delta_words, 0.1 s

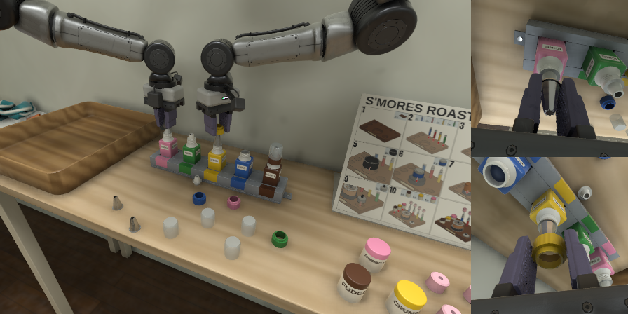R -31 265 595, 0 100 0, -78 0 -62, 32. L -180 283 656, 0 100 0, 93 0 -36, 19. Base. Camera 422, 3 51 86, 100 -6 0

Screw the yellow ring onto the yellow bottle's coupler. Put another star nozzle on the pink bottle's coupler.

R right 1 down 1 away 2 ccw 2 close 4 L right 0 close 5 B500500500
